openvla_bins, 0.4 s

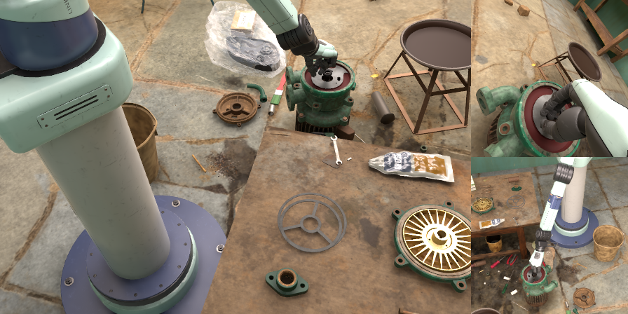R 238 -253 1313, 9 62 78, 75 -56 36, 3, tips 15 39 124, 24 56 126, 7 58 126, -10 40 66, -22 39 60. Camera 1187, -6 -64 -77

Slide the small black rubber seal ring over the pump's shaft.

145 118 114 128 128 128 7 128 128 128 128 128 128 128 125 127 128 128 128 128 128 128
